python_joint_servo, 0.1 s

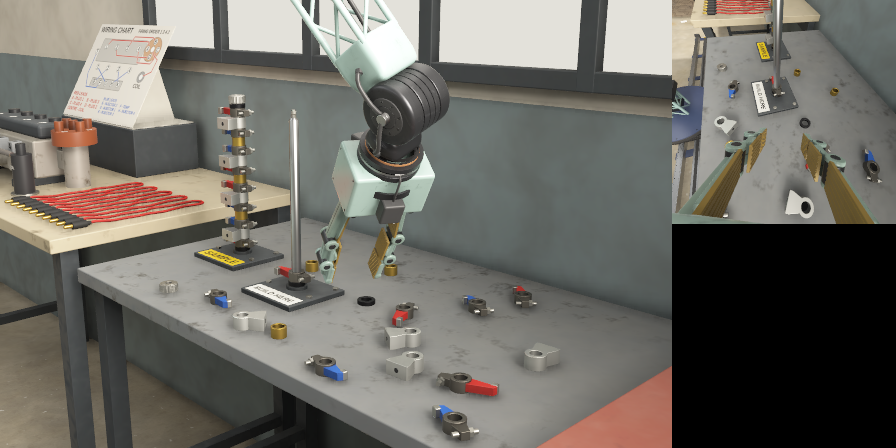R joints 59 62 83 32 62 33, 575 -595 827, 23 53 -82, 91 -41 -1, 69. Torso joints 162. Camera -299 -1497 1227, 66 71 -26, 73 -68 -1
arm.servo_j([1.029, 1.076, 1.442, 0.562, 1.087, 0.585])
arm.gripper.move(0.069)
torso.move(0.162)

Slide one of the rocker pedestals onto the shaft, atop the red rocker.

arm.servo_j([1.074, 1.103, 1.362, 0.567, 1.110, 0.632])
